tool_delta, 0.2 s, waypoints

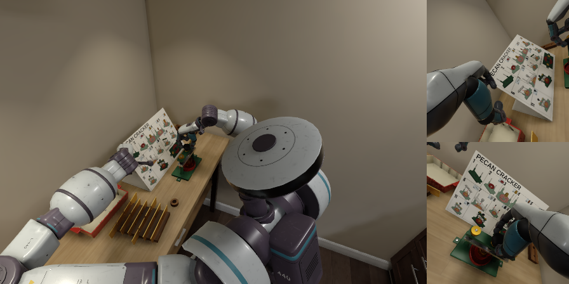R -104 833 991, -2 100 1, -94 -2 35, 15, tips 9 34 153, 32 81 154, 9 56 87. L -357 778 777, -20 94 27, 32 32 -89, 23, tips 24 -28 133, 25 -89 136, 9 -54 93. Base. Camera 1011, 4 63 78, 100 -6 0

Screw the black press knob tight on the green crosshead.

R497501499500500501486t517515496i493489496m500500499 L500500500500500500499t500500500i500499500m500500500 B500500500
